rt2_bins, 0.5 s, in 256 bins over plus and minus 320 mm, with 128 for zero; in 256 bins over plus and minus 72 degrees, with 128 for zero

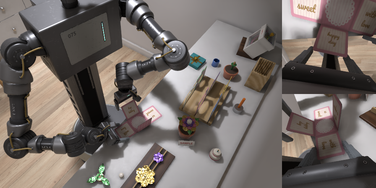R 381 -56 815, 10 74 -66, 99 -14 0, 87. L 273 62 845, -6 1 -100, -9 -100 -1, 98. Camera 823 -320 1806, -45 40 -80, 67 74 0

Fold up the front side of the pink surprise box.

0 128 128 128 128 128 128 68 130 117 131 127 124 128 27
